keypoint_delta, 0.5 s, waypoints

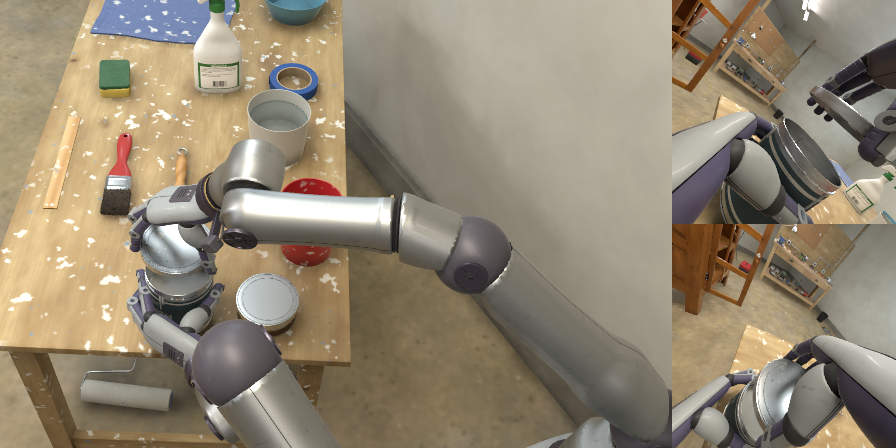R -148 906 681, -1 100 0, -94 -1 35, 105, tips 17 -8 136, 28 114 136, 6 114 138, -17 112 134. L -147 1008 692, 4 16 99, 100 2 -5, 106, tips 16 11 136, 29 -117 137, 5 -107 138, -17 -109 134. Camera 1108, 8 76 64, 99 -11 0

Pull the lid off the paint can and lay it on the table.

R517482542489500510513501491t498529502i500486503m500482501r500496501 L500498500486501500515501499t505459504i499520505m500518499r498504501
